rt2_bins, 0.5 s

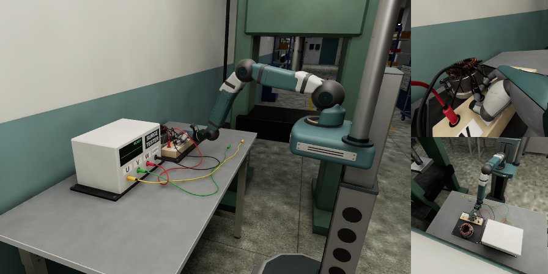R 774 2 54, 69 52 -51, 63 -77 6, 1, tips 21 35 106, 19 57 107, 6 45 63. Base. Camera -16 1090 572, 45 -83 -34, -87 -49 2

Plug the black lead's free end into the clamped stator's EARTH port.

0 128 128 136 128 128 128 224 127 109 135 125 146 135 128 127 132 128 128 128
